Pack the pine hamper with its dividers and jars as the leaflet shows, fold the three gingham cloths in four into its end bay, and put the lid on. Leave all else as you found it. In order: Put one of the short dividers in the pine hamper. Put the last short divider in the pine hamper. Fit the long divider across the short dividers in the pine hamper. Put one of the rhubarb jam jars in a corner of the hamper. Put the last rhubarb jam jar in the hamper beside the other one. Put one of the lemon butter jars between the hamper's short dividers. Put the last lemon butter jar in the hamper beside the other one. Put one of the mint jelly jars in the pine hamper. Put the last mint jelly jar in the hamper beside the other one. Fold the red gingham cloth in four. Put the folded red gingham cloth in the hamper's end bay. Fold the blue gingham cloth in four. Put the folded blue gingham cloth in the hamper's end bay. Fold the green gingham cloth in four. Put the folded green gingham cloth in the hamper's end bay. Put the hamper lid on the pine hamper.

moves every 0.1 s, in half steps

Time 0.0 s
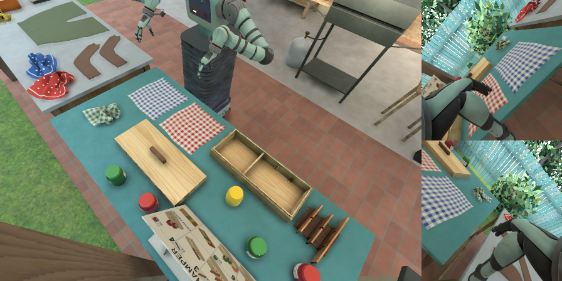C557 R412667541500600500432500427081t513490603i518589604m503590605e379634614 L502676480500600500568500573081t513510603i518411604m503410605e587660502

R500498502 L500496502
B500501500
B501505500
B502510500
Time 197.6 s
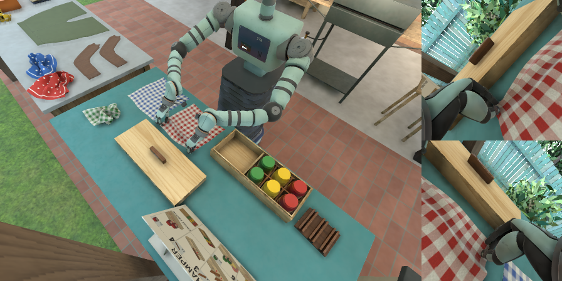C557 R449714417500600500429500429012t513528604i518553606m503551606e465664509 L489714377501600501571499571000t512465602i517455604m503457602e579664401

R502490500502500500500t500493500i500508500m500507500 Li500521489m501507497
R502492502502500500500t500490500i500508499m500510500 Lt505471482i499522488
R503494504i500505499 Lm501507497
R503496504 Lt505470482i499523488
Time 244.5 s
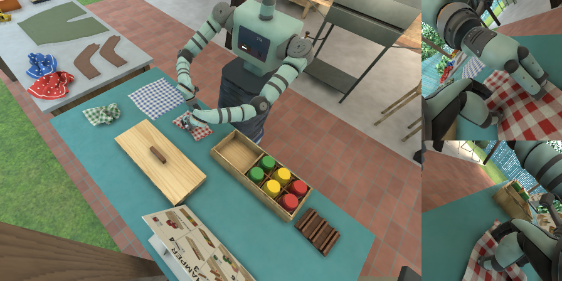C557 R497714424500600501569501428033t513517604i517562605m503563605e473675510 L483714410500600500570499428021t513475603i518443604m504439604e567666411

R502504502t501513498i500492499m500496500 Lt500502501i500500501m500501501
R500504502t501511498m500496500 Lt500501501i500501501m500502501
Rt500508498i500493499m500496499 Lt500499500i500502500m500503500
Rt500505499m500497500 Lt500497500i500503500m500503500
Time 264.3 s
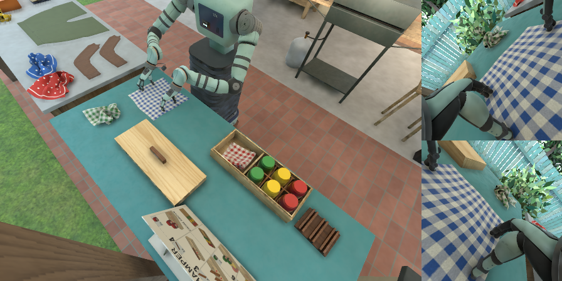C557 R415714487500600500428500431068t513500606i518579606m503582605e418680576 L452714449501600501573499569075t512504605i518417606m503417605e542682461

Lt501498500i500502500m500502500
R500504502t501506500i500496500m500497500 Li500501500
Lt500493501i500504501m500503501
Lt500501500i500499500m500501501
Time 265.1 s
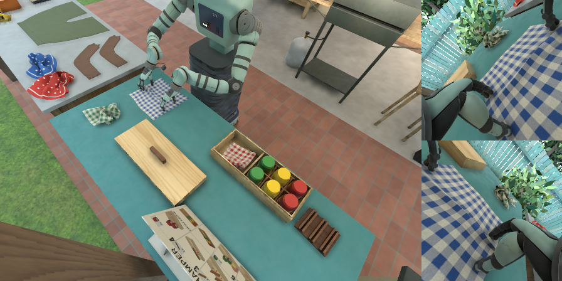C557 R415714487501600501428501431055t513508606i518573606m504576605e418680576 L452714449500600501573499569067t513499604i518421605m504419604e543682461

Rt500505499i500496500 Lt500492501i500506501m500505501
R502504502t500505499i500496500m500498500 Lt499500500i500501500m500504501
Rt500505499i500496500m500498500 Lt500499500i500502500
Rt500506499i500494499m500495500 Lm500502501
Rt500503499m500495500 Lt500494500i500503500m500503500
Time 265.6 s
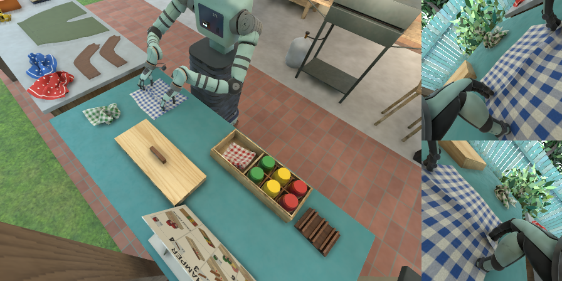C557 R415714487500600500428500431047t513513605i518571606m504573605e418680576 L452714449500600500573499569063t513497605i518423605m504420605e542682461

R500502502i500494499m500495500 Lt501489500i500507500m500505500
Rt500501500i500496500m500495500 Lt501488499i500507500m500506500
R500502502t500499500i500499500m500498500 Lt500489499i500508500m500507500
Rt500495500i500504500m500502500 Lt500491499i500508500m500508500
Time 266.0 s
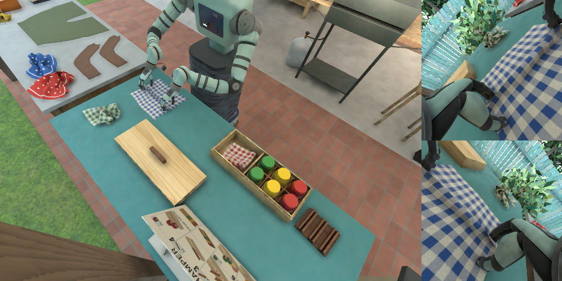C557 R415714487500600500428501431040t513514605i518566605m504568605e418680576 L452714449500600501573499569046t513485604i518429605m504425605e542682461

Rt500493500i500506500m500505500 Lt500496500
Rt500492500i500507500 Lt500499500m500505501
Rt500494500i500506500m500504501 Lt499512501i500495500m500498501
R500498500500500500500t500495500i500505500m500503501 L500498500500500500500i500494500m500496501
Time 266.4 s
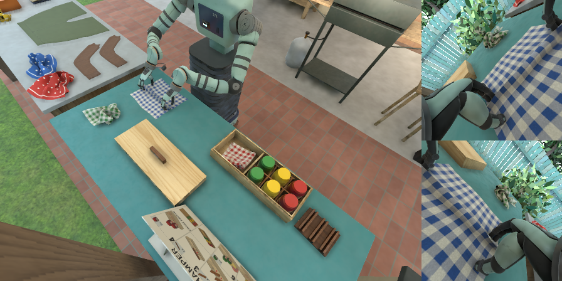C557 R415714487500600500428500431052t513507605i518572605m504571605e418680576 L452714449500600501573499569040t513484604i518433605m504431605e542682461

Rt500498500m499503501 Lt500510500i500493500m500495501
Rt500501500i500501500 Li500497500
Ri500498500 Li500500499m499496500
Li500501500
hold
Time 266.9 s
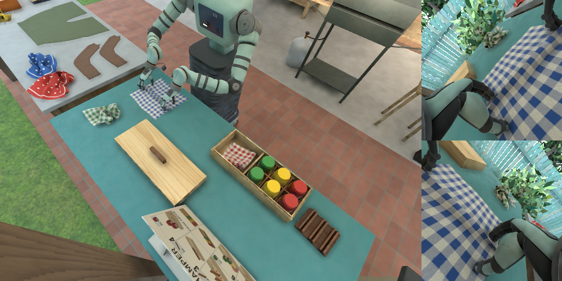C557 R415714487500600500428500431054t513506605i518573605m503573605e418680576 L452714449500600501573500569054t513494604i518427605m503426605e543682461

Lm500498500
hold
R500502502m500502500 L502500502m500499500
L502502502
R500502502i500499500m501501501 Lt500499500
R500504502t500502500i500498500m500500501
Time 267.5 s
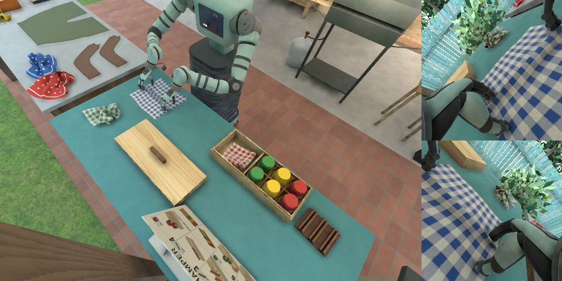C557 R415714487500600500428500431054t513506605i518572605m503573605e418680576 L452714449500600500573500569055t513493604i518427605m503425605e543682461

Rt500507500i500495500m500498500 L500502500t500495500i500503500m500502500
Rt501512499i500492500m500496500 Lt500498500i500502500m500503501
Rt501513499i500492500m500494500 Lt500498500m500501501
Rt501511499i500493500m500494500 Lt500493500i500505500m500503501
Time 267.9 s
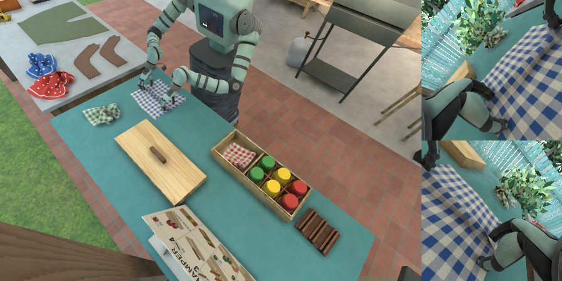C557 R415714487500600500428500431038t513517604i518566605m503569605e418680576 L452714449500600500573500569051t513491605i518429605m503426605e543682461

Rt500505500m500495500 Lt500489499i500507500m500505500
R502504502t500501500 Lt500488499i500508500m500506500
Rt499496500i500499500m500499500 Lt500489498i500508499m500507499
Rt499493500i500502500m500501500 Lt500494499i500507499m500506500
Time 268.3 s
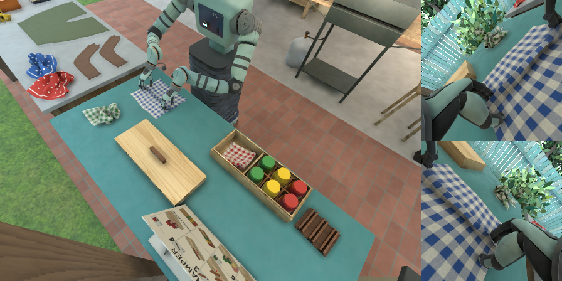C557 R415714487500600500428500431034t513518604i518564605m504566605e418680576 L452714449500600500573500569030t513478603i518436605m503433604e543682461

Rt499492501i500503500 Lt500510501i500497500m500501501
R500498500500500500500m500502501 L500498500500500500500
Ri500503501 Li500493501
Rt500497500i500502500 Lm501498501
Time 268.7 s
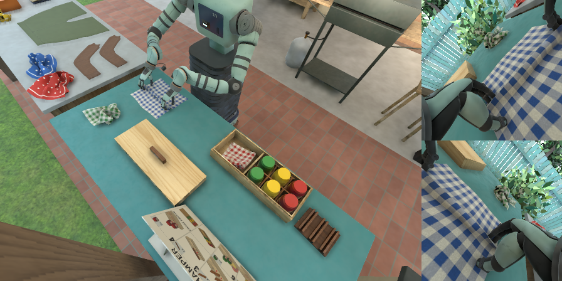C557 R415714487500600499428500431043t512512605i518567606m503567605e418680576 L451714449500600500573500569042t513488604i518432606m503434605e543682461

R502498502 L502498502i500499500m501497501
hold
Rt500501500i500499500 Li500501500
R500500502 L500500502i500501500
R500502502m500499500 L500502502t500499500m500499500
Rt500502500 Lm499500500
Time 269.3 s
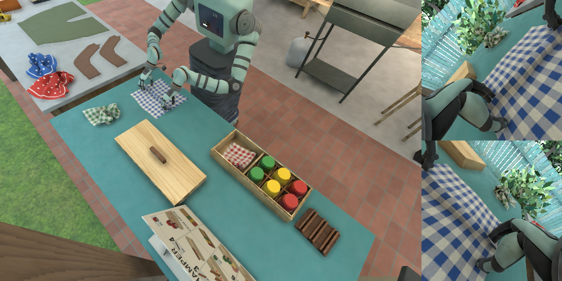C557 R415714487500600499428499431043t512511604i518567605m504567605e418680576 L452714449500600500573500569043t513489605i518432605m504433605e543682461

R502504500t501506500i500496500m500498500 Lt500495500i500503500m500502500
Rt501511498i500493499m500496499 L500502500t500490499i500506500m500504500
R500504502t501514498i500492499m500495499 L500504500t501487498i500508499m500505499
Rt501512498i500493499m500495499 Lt501488498i500508499m500505499
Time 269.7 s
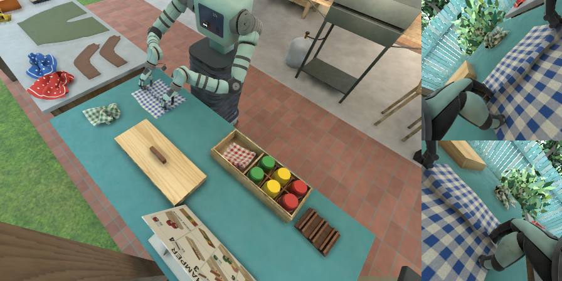C557 R415714487500600500428500431030t513520603i518561605m504564604e418680576 L451714449499600500573500569032t513480604i518436605m504436605e543682461

Rt500506500i500496500 Lt500494499m500504500
Rt500504500i500495500m500496501 Lt500495499i500506499m500504500
R502504502t500502500m500497500 Lt499506502i500499501m500499501
Rt500505499i500495499m500496500 Lt499506502i500498501
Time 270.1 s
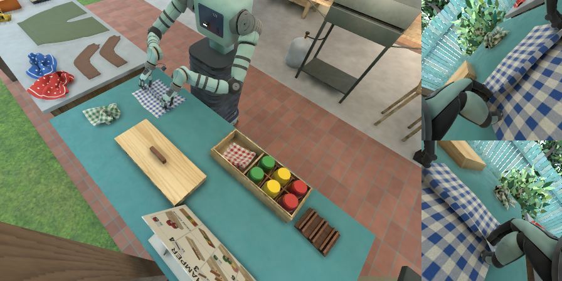C557 R415714487500600499428499431019t513526603i517556604m504559604e418680576 L451714449499600500573500569021t513474603i518442604m504441604e543682461

Rm500496500 Lt500501500i500501500m500500501
Rt500505499i500496499m500496500 Lt500493498i500505499m500503500
Rt500504499i500496500 L502502500t501490498i500507499m500504500
Rt500504499i500496500m500498500
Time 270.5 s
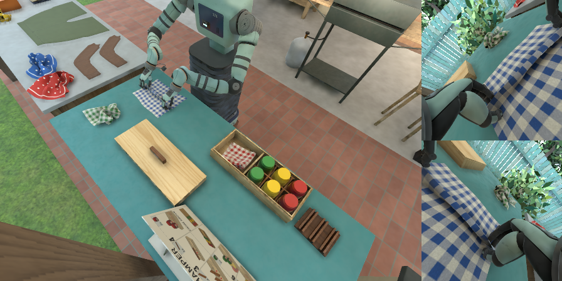C557 R415715487500600499428499431009t514531602i517552603m504554604e418680576 L451714449500600500573500569015t513471603i518445604m504443604e543682461

Rm500498501 Lt500494499i500504499m500502500
R502496502500500500500t500503500i500497500 L502496502500500500500t499506502i500499501m500500501
Ri500497500m500498500 Lt499507502i500497501m500499501
R500498500t500503500m500498500 L500498500t500501500i500501500m500501500
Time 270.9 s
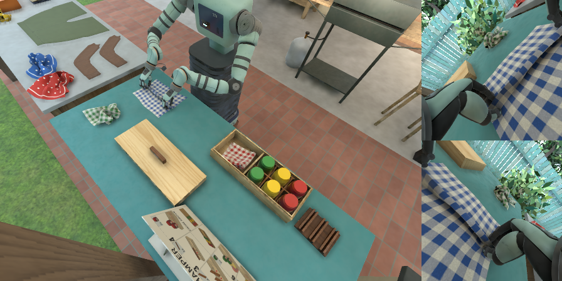C557 R415714487500600499428499431004t514534602i517549604m504552604e418680576 L452714449500600500573500569014t513472603i518446605m504444605e543683461

Rt500503499i500497499m500497499 Lt501492498i500505499m500502500
Rt500504499i500496499m500497500 Lt501491497i500506498m500503499
Rt500502500i500497500 Lt500493498
Rt500501500i500499500m500499500 Li500502500
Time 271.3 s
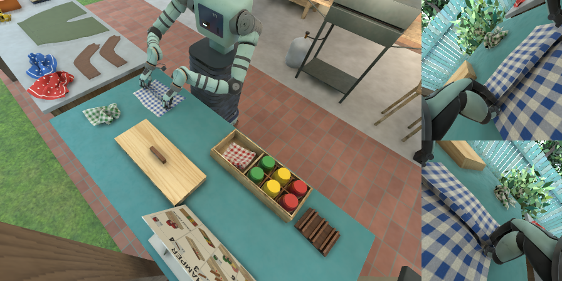C557 R415714487500600499428499431001t514535602i518548604m504550604e418680576 L451714449500600500573500569004t514465601i518451603m504447604e543682461

Rt500503499i500497499m500498500 Lt500499500m500501500
Rt500505499i500496499 L502494502t500502501i500499501m500500501
L502492502t499508502i500497501m500499501
Rt500505498m500498499 L500490502t499511503i500495501m500498501
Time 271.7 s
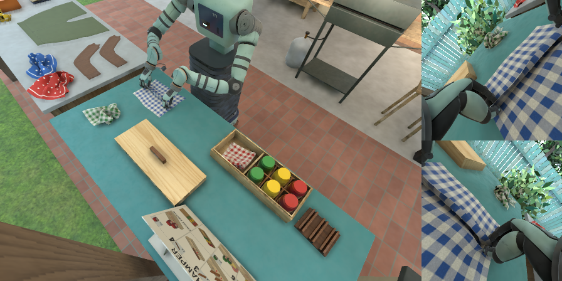C557 R415714487500600499428499431000t514535603i518548604m504549604e418680576 L452714449500600500573500569005t514466602i518450604m504447604e543682461

Rt500506498i499495498m500497499 L500488502500498498500t499511502i500494501m500496501
Ri499494498 L503492504t500513502i500490501m500491501
Lt500515500i500486500m500487500
L505496505t500514500i500486500m500487500
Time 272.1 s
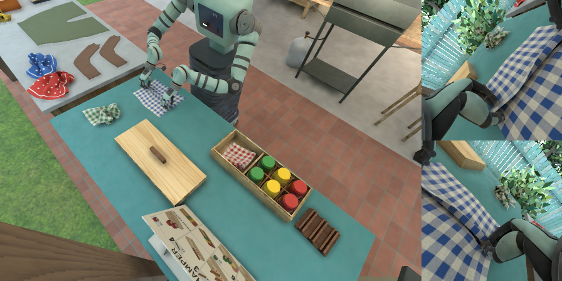C557 R415714487500600499428499431000t513535603i517547604m504548604e418680576 L452713449501600500572500569030t513482605i518439605m504439605e542682461

Rm500497499 L505496505i500491500
L505496505t500505500
L505498505
L503498506
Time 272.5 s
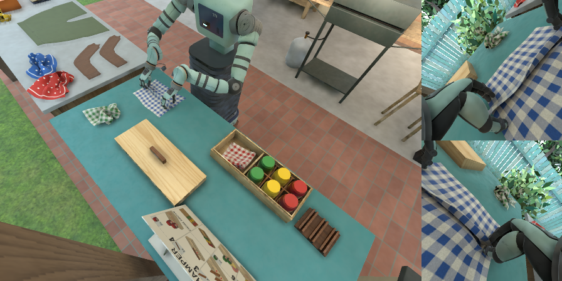C557 R415714487500600499428499431000t513535603i517547604m503548605e418680576 L453712450501600500572500569048t513491604i518430605m504430605e543683461

L503496506
L503496506
L503498504
hold
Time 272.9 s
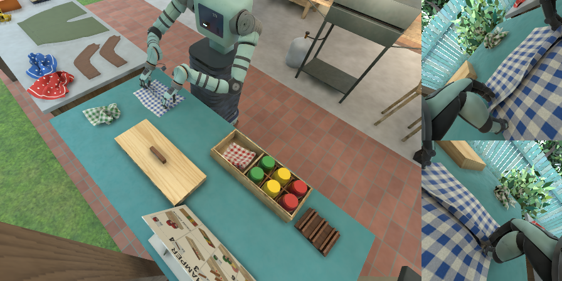C557 R415714487500600499428499431000t513535603i517547604m503548605e418680576 L453712451501600500572499569048t513491604i518430605m504430605e543683462

hold
hold
L501496504500498502500t500495500i500503500m500503500
L501498506498496502500t500494500i500505500m500505500
L501500506i500505500m500505500
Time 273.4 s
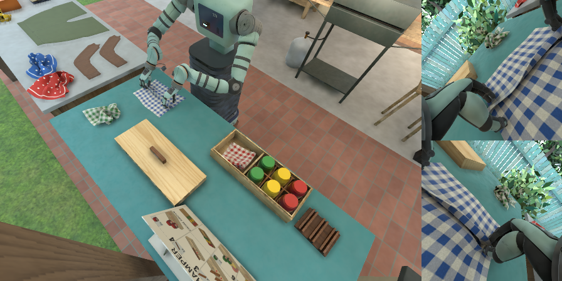C557 R415714487500600499428499431000t513535603i517547604m503548605e418680576 L453713452500600500571501570041t513487604i518434605m504434605e543684462

L499500506498496502500t500498500i500501500m500501500
L499502504t500494499i500503499m500502499
L501504504t500499500i500501500m500501500
L502502502t500496500i500504500m500502500
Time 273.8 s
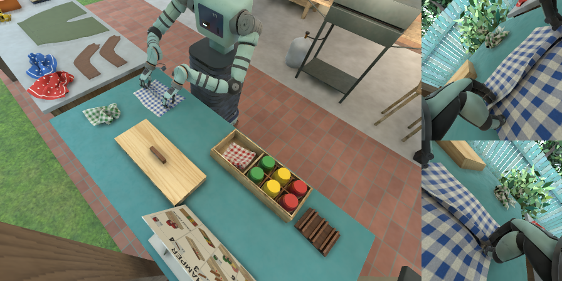C557 R415714487500600499428499431000t513535603i517547604m503548605e418680576 L452714452499600499570502572035t513483604i518436605m504436605e543684463

L502500502t500502500i500501500
hold
L500498502t500502500i500499500
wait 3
L500500502
L500502502t500501501
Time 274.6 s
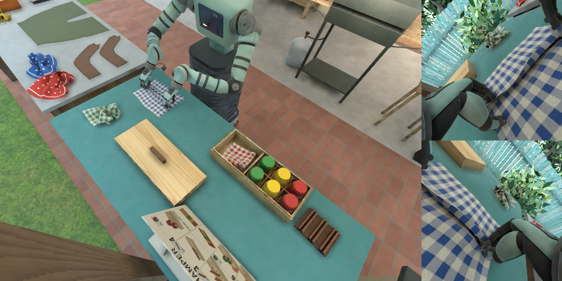C557 R415714487500600499428499431000t513535603i517547604m503548604e418680576 L452714452499600499570501571035t512484604i518437605m504437605e543685463

hold
L502504500
L502504500
Lt501498500i500502500m500502500
Lt501495500i500505500m500505500
hold
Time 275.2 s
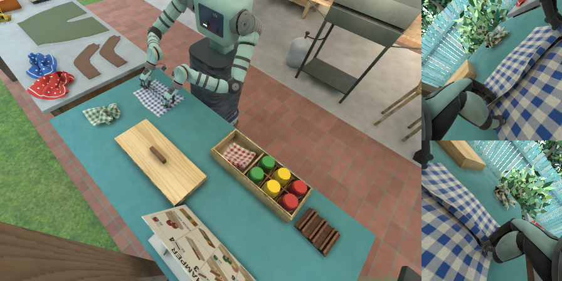C557 R415714487500600499428499431000t513535603i517547604m503548604e418680576 L452714452499600500570501571032t512484605i518439605m504439605e543684463

Lt501495500i500505500m500505500
Lt500494500i500505500m500505500
Li500505500
Lt500493499i500505500m500505500
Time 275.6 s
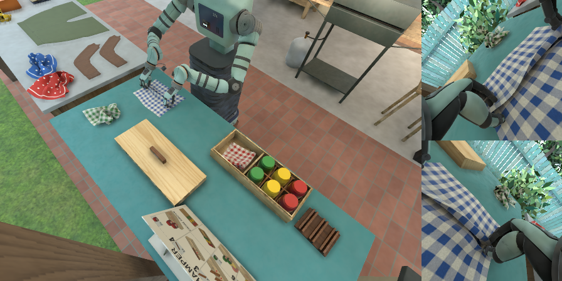C557 R415714487500600499428499431000t513535603i517547604m503548604e418680576 L452714452499600500570501571023t512481605i518445605m504445605e543684463

Lt501493499i500505500m500505500
Li500505500m500505500
Lt501495500i500505500m500505500
Li500505500m500505500
